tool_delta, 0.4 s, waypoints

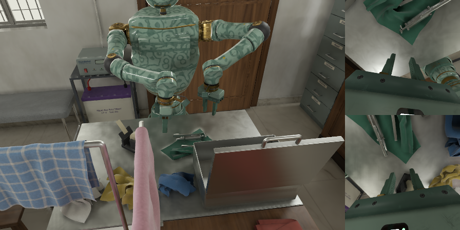R -54 649 799, -8 99 -9, 5 -9 -99, 39. L 154 650 914, 0 100 0, -79 0 62, 38. Base. Camera 769, -2 59 81, 100 3 0

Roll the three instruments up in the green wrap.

R502507529505503506497 L515512528500501478493
